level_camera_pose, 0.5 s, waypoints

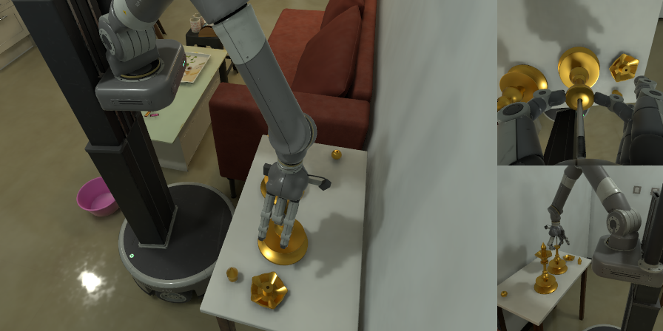R 74 761 519, -1 100 -2, -39 -2 -92, 44, tips 0 -36 160, 30 103 173, 0 32 163, -30 103 173. Base. Camera 1672, -3 74 67, 100 4 0
R518690380499600498461498408044t500500500i500500500m500500500r500500500 B500500500

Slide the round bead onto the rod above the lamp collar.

R518691380499600498461498408152t500446517i500522483m500556516r500522483
